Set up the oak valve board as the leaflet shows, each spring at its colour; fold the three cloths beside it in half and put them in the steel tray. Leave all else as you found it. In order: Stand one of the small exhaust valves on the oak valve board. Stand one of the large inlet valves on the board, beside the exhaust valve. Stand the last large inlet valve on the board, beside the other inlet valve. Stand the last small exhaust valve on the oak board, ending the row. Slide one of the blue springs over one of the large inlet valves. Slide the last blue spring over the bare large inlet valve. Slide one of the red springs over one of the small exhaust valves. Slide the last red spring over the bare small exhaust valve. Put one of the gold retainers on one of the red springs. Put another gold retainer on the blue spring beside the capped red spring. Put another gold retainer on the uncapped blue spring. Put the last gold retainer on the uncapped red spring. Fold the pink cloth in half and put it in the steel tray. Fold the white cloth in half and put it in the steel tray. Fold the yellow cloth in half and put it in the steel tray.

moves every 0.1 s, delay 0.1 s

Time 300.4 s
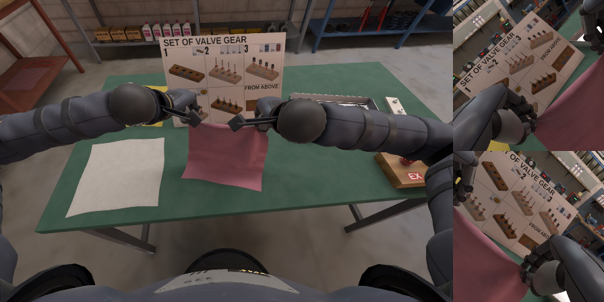C555 R523596333498597522492478597000t517543622i522557626m504552624r488550622l472552609e606570296 L475596340508597521468523408000t516458623i522445626m504447624r488451622l473449610e385568289 E500555

R501479503503498501500e504488500 L501478499503497499500
R501478503504498501500 L500478500503498499500
R501478503503498500500 L500478500504498499500
R501479503503498500500 L500479499503498500500
R501478504504497501500 L500479499503498500500
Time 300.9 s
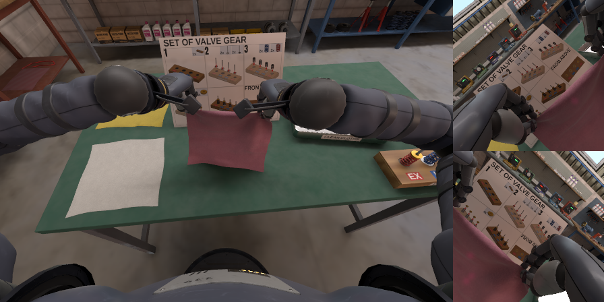C555 R523584335496596528489472595000t517543622i522557626m504552624r488550622l472552609e607564296 L475584339509596528472529408000t516458623i522444626m504447624r488451622l473449610e386563291 E500555

R501478504504497501500 L501478500503498499500
R502479503503498500500 L501478500503498499500e502488504
R501479503503498500500 L501478499503498499500e502487504
R501478503503498501500 L500479499504497499500
R501478503504498501500 L500479500504497499500
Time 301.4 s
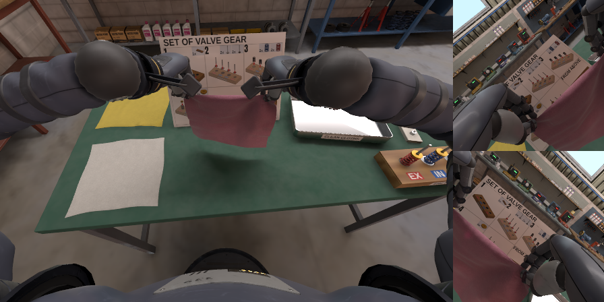C555 R524571338494594535484465592000t517543622i522557626m504552624r488550622l472552609e608559295 L475571340509593535477536409000t516458623i522444626m504447624r488451622l473449610e387557293 E500555

R501479503504498501500 L501479500503498499500
R501482503503498500500 L501481500502498499500
R501484503502498500500e501491499 L500484499502498499500
R500488502e502491499 L500488500502499500500
R500492501501499500500 L500493500
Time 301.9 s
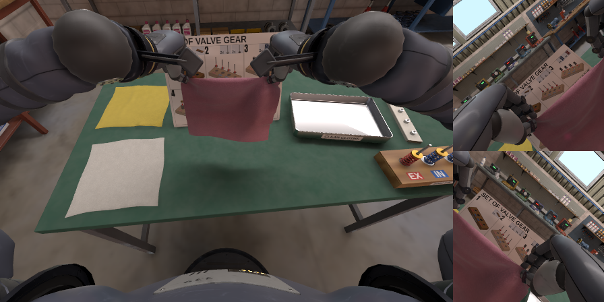C555 R524562339492592539482460590000t517543622i522557626m504552624r488550622l472552609e609555295 L475562340509592539481540410000t516458623i522444626m504447624r488451622l473449610e389553295 E500555

R500496500501500500500 L500497500
hold
L500499500
hold
hold
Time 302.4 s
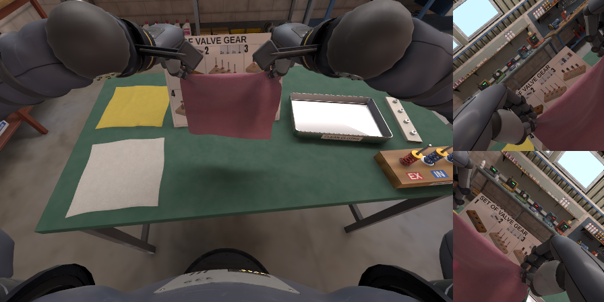C555 R524560339492591540481459590000t517543622i522557626m504552624r488550622l472552609e609554295 L475561340509592539481540410000t516458623i522444626m504447624r488451622l473449610e389553295 E500555

hold
hold
hold
hold
hold
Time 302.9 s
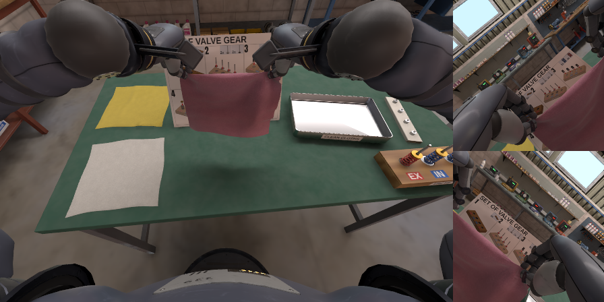C555 R524560339492591540481459590000t517543622i522557626m504552624r488550622l472552609e609554295 L475561340509592539481540410000t516458623i522444626m504447624r488451622l473449610e389553295 E500555

hold
hold
hold
hold
hold
